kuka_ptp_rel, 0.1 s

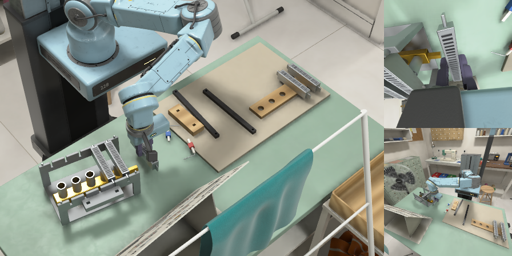R joints -24 73 -90 100 40 105 78, 549 -183 66, 0 0 -100, 12 99 0, 19. Torso joints 517. Camera 1408 -803 1369, -48 45 -75, 66 75 3

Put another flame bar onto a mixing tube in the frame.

PTP_REL {A1 0.30, A2 -3.08, A3 -0.02, A4 -1.69, A5 -3.27, A6 0.34, A7 -1.56}
GRIP(0.0)
